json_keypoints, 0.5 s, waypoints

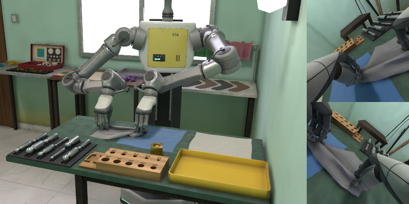R 466 -300 798, -4 2 -100, 95 -31 -4, 0, tips 17 41 134, 25 55 136, 7 57 136, -11 52 131. L 535 -131 818, 0 0 -100, -95 31 0, 0, tips 20 -56 130, 25 -69 134, 5 -61 133, -11 -63 132. Base. Camera 1780 -116 1303, -96 3 -28, 2 100 2
{"right": {"points": [470.7, -302.1, 917.5, 456.7, -296.8, 798.1, 475.7, -303.0, 797.2], "thumb": [17.0, 41.1, 134.5], "index": [25.3, 54.6, 135.6], "middle": [6.5, 57.1, 136.0], "ring": [-11.2, 51.6, 130.9]}, "left": {"points": [534.3, -131.1, 937.8, 525.1, -127.7, 817.7, 544.1, -133.9, 817.8], "thumb": [19.8, -55.8, 129.6], "index": [25.0, -69.4, 134.4], "middle": [5.4, -60.6, 132.6], "ring": [-11.0, -63.2, 131.6]}, "base": [0.0, 0.0, 0.000]}

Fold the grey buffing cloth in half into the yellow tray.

{"right": {"points": [475.5, -303.3, 933.8, 461.5, -297.9, 814.3, 480.5, -304.1, 813.5], "thumb": [18.3, 53.7, 130.3], "index": [23.5, 47.6, 132.9], "middle": [5.8, 52.1, 133.3], "ring": [-11.3, 52.4, 130.8]}, "left": {"points": [536.6, -131.1, 948.3, 526.5, -128.0, 828.3, 545.6, -134.2, 828.2], "thumb": [22.5, -81.3, 113.4], "index": [22.3, -48.2, 126.3], "middle": [5.6, -54.3, 129.4], "ring": [-11.1, -64.1, 131.6]}, "base": [-0.3, -0.5, 0.000]}
